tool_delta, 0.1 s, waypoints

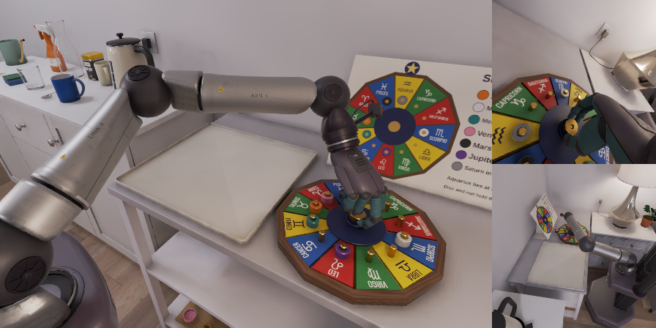R 213 403 427, 0 100 2, 43 1 -90, 25, tips 14 26 124, 24 66 126, 6 66 125, -10 43 58, -22 41 53. Base. Camera 462, -1 55 84, 100 3 0

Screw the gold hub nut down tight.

R500499500498499532485t503509499i499494499m500497499r500500500l500499501 B500500500
